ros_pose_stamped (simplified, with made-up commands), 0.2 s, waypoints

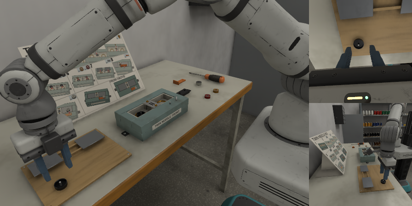R 452 527 862, 0 0 -100, -6 -100 0, 42. Base. Camera 38 640 1229, 58 -65 -49, -76 -65 -4
pose: {position: {x: 0.4517, y: 0.5274, z: 0.8621}, orientation: {x: 1.000, y: -0.028, z: -0.001, w: 0.002}}
gripper: {position: 0.0418}
base: {forward: 0.0000, left: 0.0000, turn_left: 0.000}

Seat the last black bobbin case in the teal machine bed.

pose: {position: {x: 0.4509, y: 0.5325, z: 0.8468}, orientation: {x: 1.000, y: -0.028, z: 0.000, w: -0.001}}
